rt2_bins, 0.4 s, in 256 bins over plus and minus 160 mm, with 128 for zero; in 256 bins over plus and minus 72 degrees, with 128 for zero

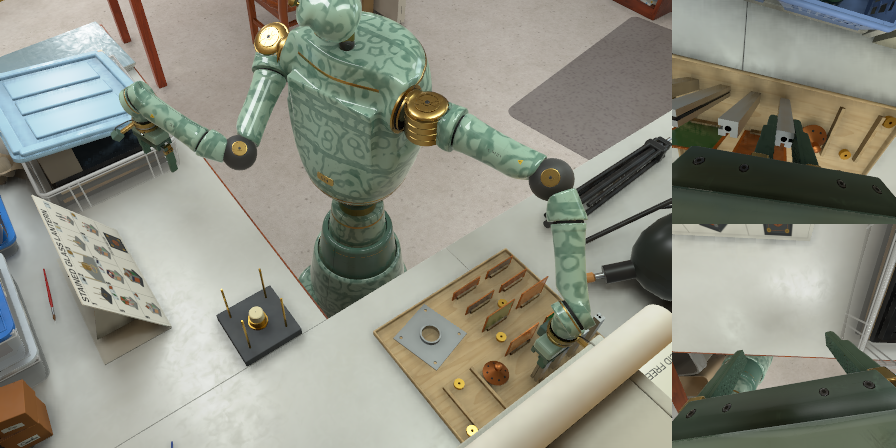R 408 -398 1041, 0 0 -100, 0 -100 0, 110. L 194 731 891, 0 0 -100, 96 -28 0, 20. Base. Camera 958 755 2142, -48 -42 -77, -64 77 -2

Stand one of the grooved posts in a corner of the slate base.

0 128 128 128 128 128 128 0 133 119 168 128 128 128 254 128 128 128
